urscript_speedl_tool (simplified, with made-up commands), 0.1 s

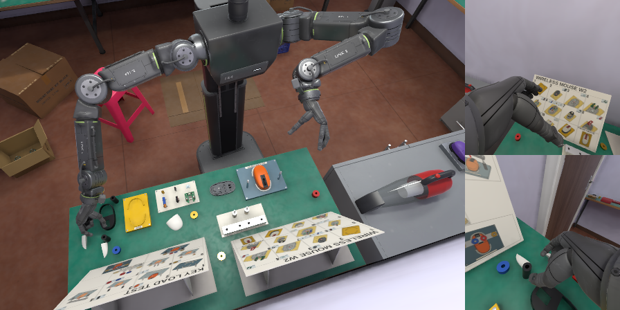R -485 956 241, 31 87 -39, -78 0 -63, 24, tips 13 14 105, 13 65 105, 5 37 63, -8 34 55, -18 32 50. L 223 657 436, -42 66 -62, -81 5 59, 81, tips 13 10 103, 18 -89 104, 3 -89 105, -11 -90 102, -24 -88 86. Base. Camera 1028, 0 87 50, 100 0 0

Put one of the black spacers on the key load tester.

right: speedl(in_tool([-0.003, 0.003, 0.125, -0.03, 0.00, 0.09]), a=5)
right: rq_move(177)
right: set_thumb([0.000, 0.000, 0.000])
right: set_index([0.000, 0.000, 0.000])
right: set_middle([0.000, 0.000, 0.000])
right: set_ring([0.000, 0.000, 0.000])
right: set_little([0.000, 0.000, 0.000])
left: speedl(in_tool([0.000, 0.000, 0.000, 0.00, 0.00, 0.00]), a=5)
left: rq_move(0)
left: set_thumb([0.000, 0.000, 0.000])
left: set_index([0.000, 0.000, 0.000])
left: set_middle([0.000, 0.000, 0.000])
left: set_ring([0.000, 0.000, 0.000])
left: set_little([0.000, 0.000, 0.000])
set_base([0.000, 0.000, 0.00])
